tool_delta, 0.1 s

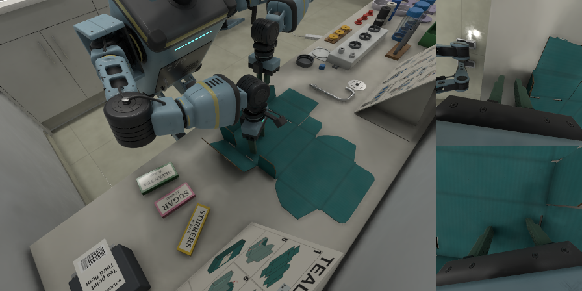R 105 579 429, 16 98 -8, -44 0 -90, 70. L 153 556 693, 8 99 -8, 69 -11 -71, 22. Base. Camera 595, -4 81 58, 100 5 0

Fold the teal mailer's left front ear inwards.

R497500515499499500501 L500503501500500500500
